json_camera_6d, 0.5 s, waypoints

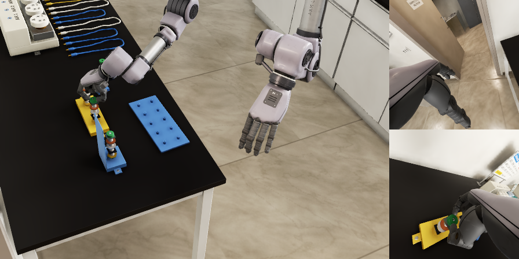R -360 -105 1730, -4 72 70, -93 -29 24, 10, tips 14 28 108, 22 61 110, 5 45 63, -12 42 56, -28 40 52. L 158 9 1237, -5 71 70, 55 -57 62, 96, tips 15 12 123, 26 -105 124, 5 -106 125, -16 -106 122, -40 -102 103. Base. Camera 1285, 5 -71 -70
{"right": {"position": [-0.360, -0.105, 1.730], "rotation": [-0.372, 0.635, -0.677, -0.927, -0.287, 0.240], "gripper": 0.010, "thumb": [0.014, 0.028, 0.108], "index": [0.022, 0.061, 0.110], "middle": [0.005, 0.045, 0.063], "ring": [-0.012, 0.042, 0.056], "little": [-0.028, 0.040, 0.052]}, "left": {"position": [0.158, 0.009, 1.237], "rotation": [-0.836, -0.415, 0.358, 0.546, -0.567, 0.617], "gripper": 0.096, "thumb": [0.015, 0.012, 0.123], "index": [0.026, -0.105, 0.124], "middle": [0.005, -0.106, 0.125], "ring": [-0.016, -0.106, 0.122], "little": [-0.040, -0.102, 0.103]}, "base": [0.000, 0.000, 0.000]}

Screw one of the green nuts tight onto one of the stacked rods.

{"right": {"position": [-0.356, -0.103, 1.729], "rotation": [-0.991, 0.054, -0.126, -0.128, -0.695, 0.708], "gripper": 0.007, "thumb": [0.015, 0.029, 0.108], "index": [0.022, 0.061, 0.110], "middle": [0.005, 0.045, 0.063], "ring": [-0.012, 0.042, 0.056], "little": [-0.027, 0.040, 0.052]}, "left": {"position": [0.158, 0.008, 1.236], "rotation": [-0.836, -0.416, 0.357, 0.546, -0.567, 0.617], "gripper": 0.096, "thumb": [0.015, 0.012, 0.123], "index": [0.026, -0.105, 0.124], "middle": [0.005, -0.106, 0.125], "ring": [-0.016, -0.106, 0.122], "little": [-0.040, -0.102, 0.103]}, "base": [0.000, 0.000, 0.000]}
